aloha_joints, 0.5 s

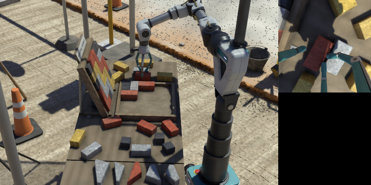R joints 75 102 -93 101 -91 71 -69, 311 -571 900, 1 -1 -100, -37 -93 1, 49, tips 0 -65 200, 13 5 199, -13 5 199. Torso joints 407. Base. Camera 930 1558 2288, -22 -79 -58, -96 27 0
[1.310, 1.788, -1.622, 1.758, -1.592, 1.241, -1.212, 0.28, 0.000, -0.065, 0.200, 0.013, 0.005, 0.199, -0.013, 0.005, 0.199, 0.407, 0.000, 0.000, 0.000]

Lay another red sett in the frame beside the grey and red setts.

[1.300, 1.777, -1.643, 1.755, -1.584, 1.213, -1.215, 0.30, 0.000, -0.065, 0.200, 0.012, 0.012, 0.199, -0.014, 0.011, 0.200, 0.406, 0.000, 0.000, 0.001]
